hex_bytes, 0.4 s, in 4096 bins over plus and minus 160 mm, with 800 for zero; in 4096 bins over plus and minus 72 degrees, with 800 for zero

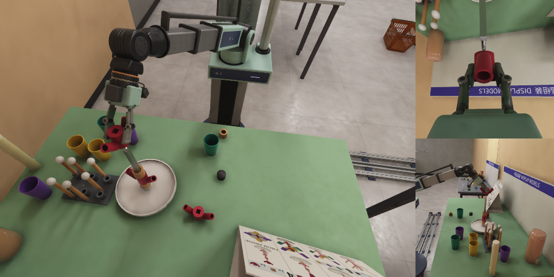R -228 441 316, -20 71 -67, 96 0 -29, 39. Base. Camera 815, 2 82 58, 100 -2 0

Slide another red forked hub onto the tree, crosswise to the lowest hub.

8CF7FB8C1800800800B20800800800
